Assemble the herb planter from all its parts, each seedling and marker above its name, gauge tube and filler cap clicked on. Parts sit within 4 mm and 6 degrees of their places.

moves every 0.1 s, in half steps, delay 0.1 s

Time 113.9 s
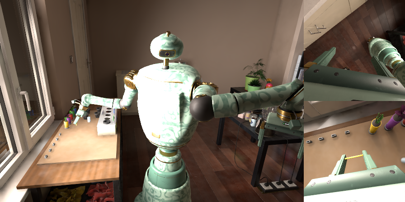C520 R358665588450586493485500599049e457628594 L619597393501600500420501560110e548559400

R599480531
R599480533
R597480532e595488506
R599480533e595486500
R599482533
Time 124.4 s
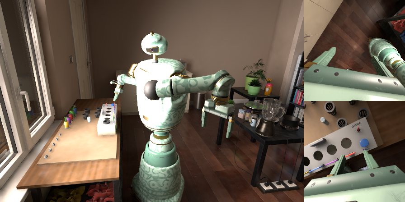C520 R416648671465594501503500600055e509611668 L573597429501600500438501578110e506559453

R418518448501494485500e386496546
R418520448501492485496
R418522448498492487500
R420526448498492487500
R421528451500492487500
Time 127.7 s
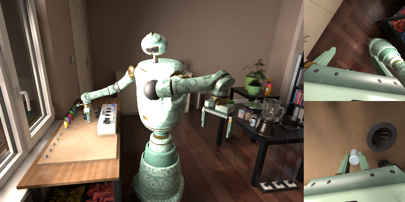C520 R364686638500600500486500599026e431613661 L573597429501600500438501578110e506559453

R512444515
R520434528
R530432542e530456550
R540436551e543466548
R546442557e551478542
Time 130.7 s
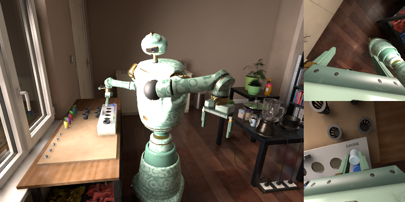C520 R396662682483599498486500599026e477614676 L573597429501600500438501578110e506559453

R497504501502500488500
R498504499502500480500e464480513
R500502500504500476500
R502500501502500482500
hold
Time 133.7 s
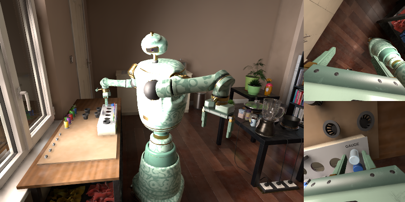C520 R396663682500600500486500599046e468608680 L573597429501600500438501578110e506558453

hold
hold
hold
hold
R502468501
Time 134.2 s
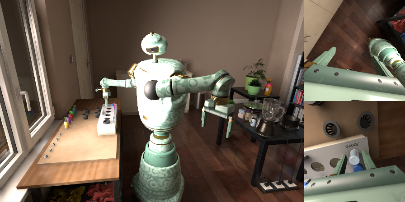C520 R396663682500600500485500599046e468608680 L573597429501600500438501578110e506559453

R500434500e500466519
R496416501e493458521
R486418504500500500512
R463458517
R441506527500500500524
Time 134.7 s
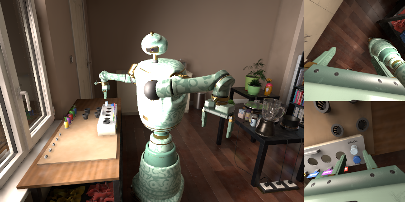C520 R394646682500600500485500599058e466600684 L573597429501600500438501578110e506558453

R436546529
R443572525
R452586524
R457588522
R467576517
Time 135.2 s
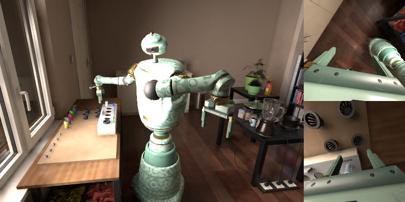C520 R379662689501600499486501599075e451602680 L573597429501600500438501578110e506558453

R477558511
R490532505
R497510501
hold
hold
R497520508
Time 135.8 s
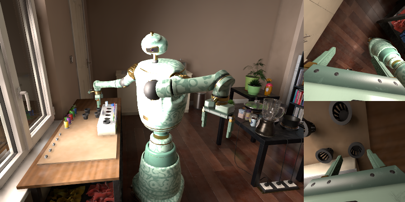C520 R374672691500600500485500599075e444606675 L573597429501600500438501578110e506558453

R496540513502502501493
R497540509
R501530504
R501516503
hold
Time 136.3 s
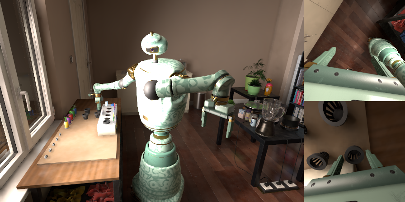C520 R374680693500600500486500599068e441608672 L573597429501600500438501578110e506559453

hold
R500498500500500500485
hold
hold
hold
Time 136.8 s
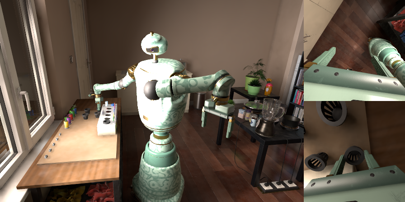C520 R374681693500600501486499599057e441608672 L573597429501600500438501578110e506559453

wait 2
R500482500
R501462498500498500500
R504436493500492500500e521486520
R509416484498488499500
R517410468498482499500
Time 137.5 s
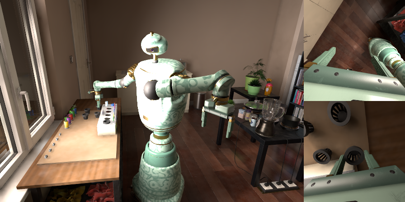C520 R374670692499600501482499598057e443606674 L573597429501600500438501578110e506559453

R523412451500478500500
R532426435501478498500
R539440420499478497500
R542458413497478497500
R543468407496476499500
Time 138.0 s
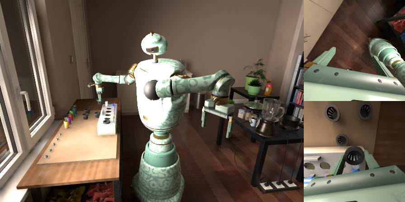C520 R382650676499600501464498593057e454601681 L573597429501600500438501578110e506559453

R545478403498476499500
R547486402499478497500e511492506
R547494404499478497500e503494503
R545498403498478499500e496496501
R545504401498478499500e488498498
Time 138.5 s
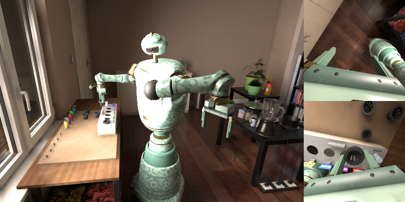C520 R394646650499600501444498583057e458598684 L573597429501600500438501578110e506559453

R546508399499476497500
R545510401499476497500
R547514402496478499500
R545518401496478499500
R542522406498478499500e430486477
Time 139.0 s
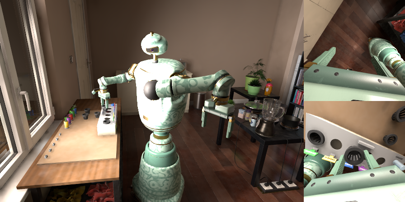C520 R407648623499600501428499570057e450595683 L573597429501600500438501578110e506559453

R536522423498482499500e437488475
R526520446498486499500
R513512473498492499500
R503504491
hold
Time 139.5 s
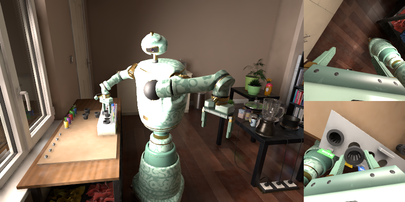C520 R414653608500600500420500560057e435591677 L573597429501600500438501578110e506559453

R500500500
R500504500
R500524500
R500544500
R500548500
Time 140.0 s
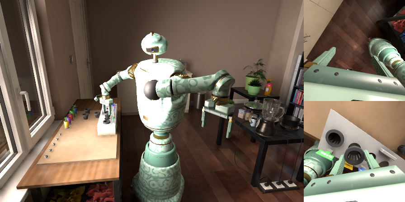C520 R414657608500600500420500560057e435592677 L573597429501600500438501578110e506558453

R500542500
R500532500
R500524500500500500510
R501512498500500500509
hold
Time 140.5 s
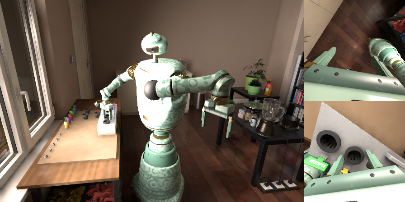C520 R414667608500600500420500560067e437597675 L573597429501600500438501578110e506558453

R502500501
hold
hold
hold
R500480500
R496460505500502500500e493474508
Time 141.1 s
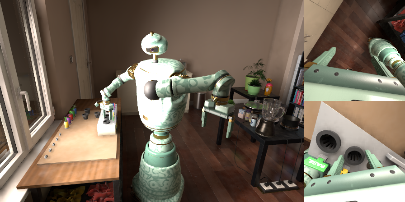C520 R414667608500600500420500560066e437598675 L573597429501600500438501578110e506559453

R483454526500508500500e513474519
R469458549500516500500e536486525
R458464568500522500500e551498525
R451472579502526501503e550506521
R448480582502528501500e542510514
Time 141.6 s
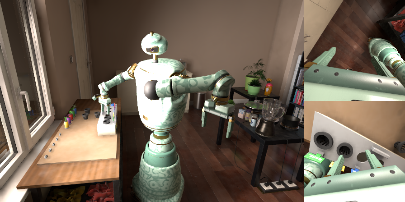C520 R408656617500600499427500568066e443593680 L573597429501600500438501578110e506558453

R446484581500530500504
R447490584500530500500
R447496584502530501503
R448504582502530501500
R446512581502528501500
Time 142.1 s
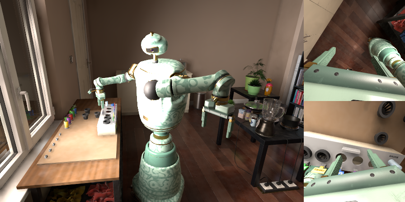C520 R393652639500600499448501585076e451595683 L573597429501600500438501578110e506558453

R448524580502528501500
R452536575502530501500e489518488
R458554564501530503500
R468568553501528503500
R481566532502522501500
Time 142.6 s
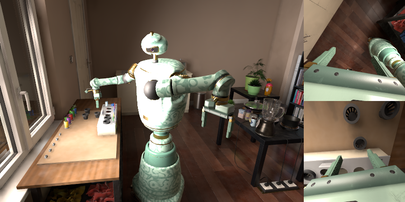C520 R380661659500600499473501596076e448598680 L573597429501600500438501578110e507558453

R491554514502516501500
R498530506501510503500
R500510500
hold
R500500500
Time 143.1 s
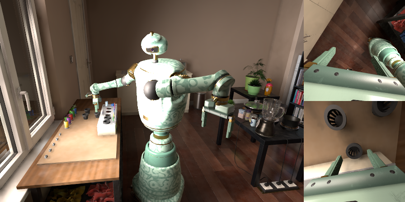C520 R377672663500600500486500599076e446602678 L573597429501600500438501578110e506558453

R502502501
R502520501
R500538500501500498492
R499538502
R500528500
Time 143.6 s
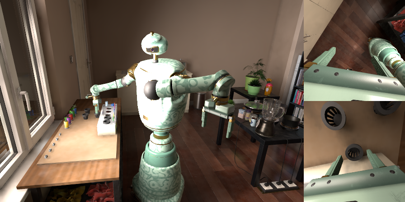C520 R377677663500600500486500599068e446604677 L573597429501600500438501578110e506559453

R500514500
hold
hold
R502500501500498500485
hold
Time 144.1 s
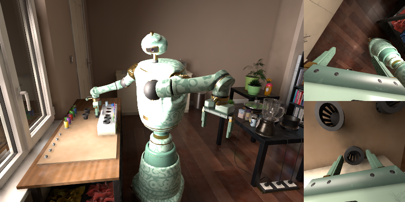C520 R377680663500600501486500599068e445606675 L573597429501600500438501578110e506558453

hold
hold
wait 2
R500482500
R500460500500502500500
R503434497500508500500
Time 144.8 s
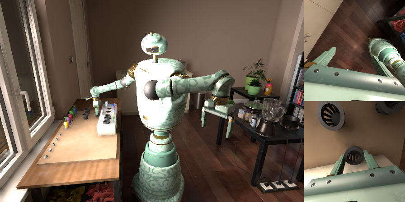C520 R377678663500600500485500599056e446605676 L573597429501600500438501578110e506559453

R507414492498514499500
R516404484498518499500e516466522
R523402474500520500500
R536412461500522500500
R546422450498522499500
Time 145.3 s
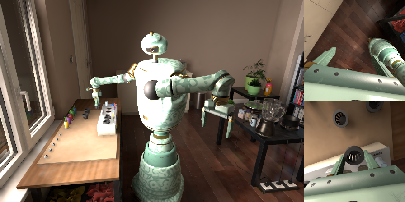C520 R381654659499600500500500600056e449596682 L573597429501600500438501578110e506559453

R559440437499522497500e521482513
R568460428499522497500e521498507
R572482423499524497500e518504504
R572502423499524497500e516512501
R569522426498522499500e511514497
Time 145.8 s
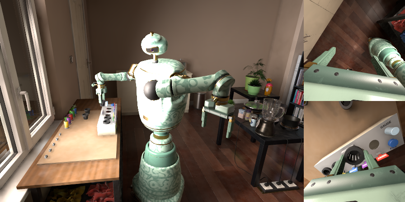C520 R398643641500600500521500598056e455593685 L573597429501600500438501578110e506559453

R563536430498522499500e504514495
R549544447498518499500e500514494
R530542468498514499500e502516494
R513526485e501510496
R506508496e501506496
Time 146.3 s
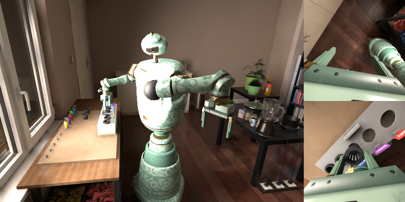C520 R411653627500600500537500593056e456596684 L573597429501600500438501578110e506559453

hold
hold
R501524498501500498500
R501546498501500496500
R500550500
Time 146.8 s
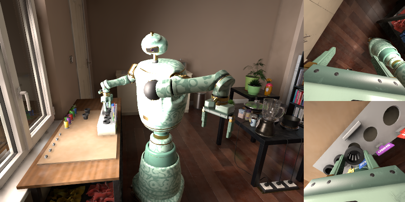C520 R411657627501600500537500593056e456598683 L573597429501600500438501578110e506559453

R502544501
R502532501e511524491
R500522500500500500510
R500512500
hold
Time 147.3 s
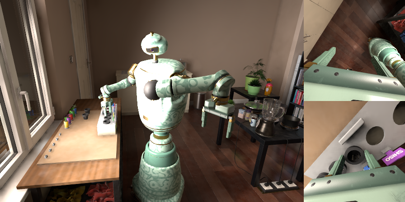C520 R411666627502600500537499593066e457603681 L573597429501600500438501578110e506559453

hold
hold
R500500500
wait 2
R500480500
R495460503
R475452513500494500500
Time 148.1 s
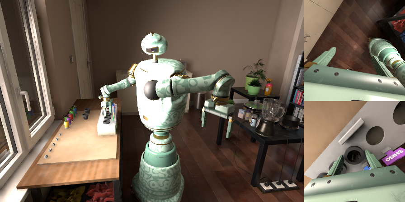C520 R411665627501600500537499593066e457603681 L573597429501600500438501578110e506559453

R448454525500488500500
R425470534500482500500
R413488541499480502505e462498487
R408502543499478502500e461502485
R408510543499478502504e456502481
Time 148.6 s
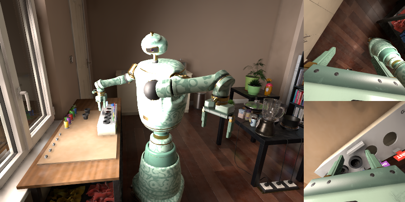C520 R396656634501600500526500597071e450597681 L573597429501600500438501578110e506558453

R410514542501478503500e453502478
R410518542501478503500e451498477
R410524542501478503500e444498471
R410530542501478503500e442502464
R412534543501478503500e445512456
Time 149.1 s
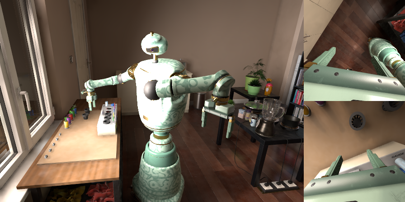C520 R371660645501600499505501600075e436597675 L573597429501600500438501578110e506559453

R419540541501480503500e447526444
R440544529501482503500
R463542517501486503500
R483528507501492503500
hold
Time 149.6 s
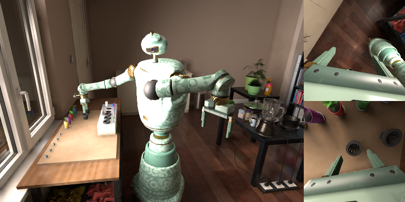C520 R353671653501600499487501599075e423603661 L573597429501600500438501578110e506558453

hold
hold
R500520500
R499540497502500501493
R499540496
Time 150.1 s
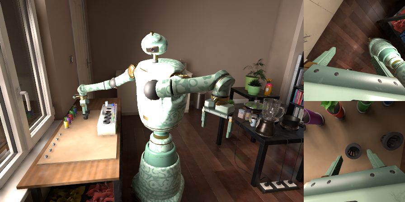C520 R352674653500600500486500599075e423604660 L573597429501600500438501578110e506558453

R501528498
R500516500
hold
hold
R500498500500500500486
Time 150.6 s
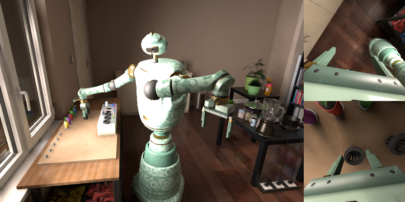C520 R352681653500600500486500599068e422608656 L573597429501600500438501578110e506558453

hold
hold
hold
R502498501499500502496
hold
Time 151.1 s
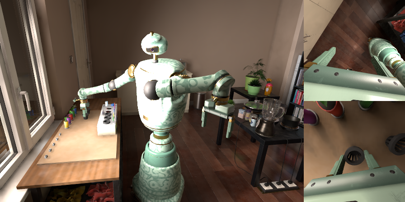C520 R352681653500600500486500599057e422608656 L573597429501600500438501578110e506559453

hold
R500500500
hold
R500496500
R500482500
R503464499500498500500
R520442498500494500500
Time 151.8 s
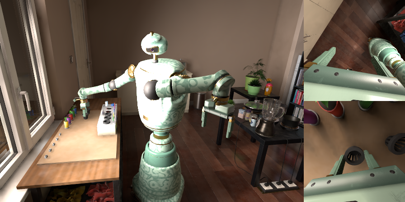C520 R352679653499600500486500599057e422607657 L573597429501600500438501578110e506559453

R539428496501488498500
R559426492499482497500e543448569
R572434486499478497500e553460562
R583440485499476497500e563484550
R587442487499476497500
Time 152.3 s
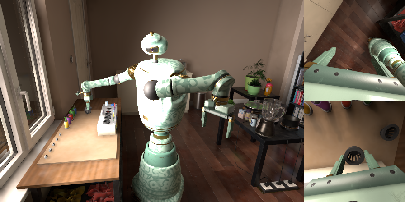C520 R363662651499600501474499596057e432596673 L573597429501600500438501578110e506559453

R590450490499478497500
R594456489501478496500
R596462490501478496500
R599470488499478497500
R599488488499478497500
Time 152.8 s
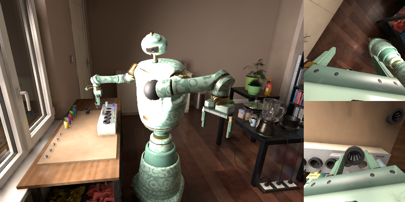C520 R388648648499600501453499589057e451597682 L573597429501600500438501578110e506559453

R594508489501478498500
R567528495501482498500e561528495
R535540497499488497500e538536487
R513530498499494497500
hold
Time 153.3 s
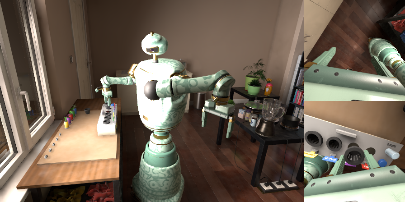C520 R407652646500600500439500579057e469603683 L573597429501600500438501578110e506559453

hold
R502500501
R502504501
R502524501
R504544499
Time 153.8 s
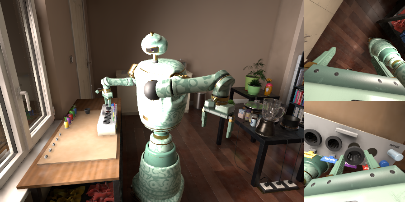C520 R408654646501600500438500579057e470604683 L573597429501600500438501578110e506559453

R503548499501498503500
R500544500e515534480
R500534500e510528482
R500524500500500500510e506518487
R502512501500500500509
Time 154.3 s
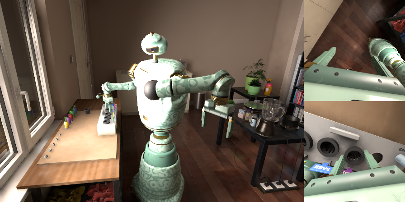C520 R408665646500600501438500578057e473612678 L573597429501600500438501578110e506559453

hold
hold
hold
hold
R500480500
R497460503500502500500
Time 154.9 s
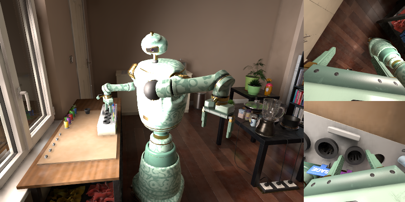C520 R409667646500600501438500578066e473613677 L573597429501600500438501578110e506559453

R481450513499510502500
R463454522497520503500
R447468533497528503500e466486506
R436482540497532503503e462496500
R431494543496532505500e461500496
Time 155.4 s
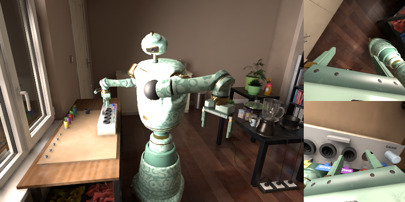C520 R401656650498600499449500586066e467606681 L573597429501600500438501578110e506558453

R429500544498534506500e460502493
R431502544500534506500e459502491
R431504544500534506505e458504488
R431506544500534506500
R432508545500532506500
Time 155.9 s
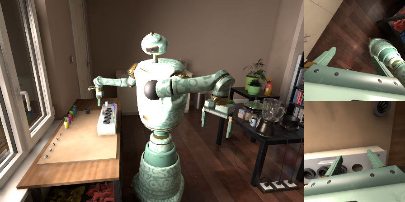C520 R382656662494600498478500598074e456606679 L573597429501600500438501578110e506558453

R432508545501532509500
R430508546501534509500
R430510546502534507500
R431508544502534507503
R431506544502534507500
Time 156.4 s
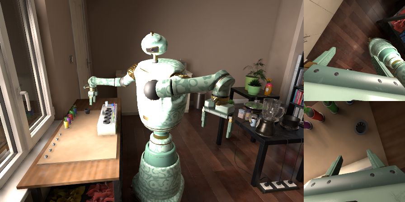C520 R363658674488599501510500600074e441604675 L573597429501600500438501578110e506558453

R432506545502532507500
R443504538502526507500
R458500530503520505500
R480500516503512503500
R492498506
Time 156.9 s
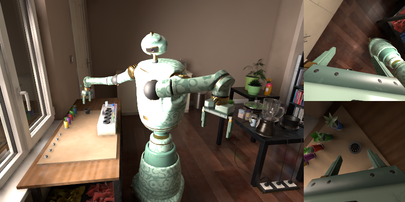C520 R347660684485599505536501593077e426598667 L573597429501600500438501578110e506559453

hold
R500500500
L500500500
R500512500e501516498 L500510500e499512497
R500528500e499532497 L500528500e496530492
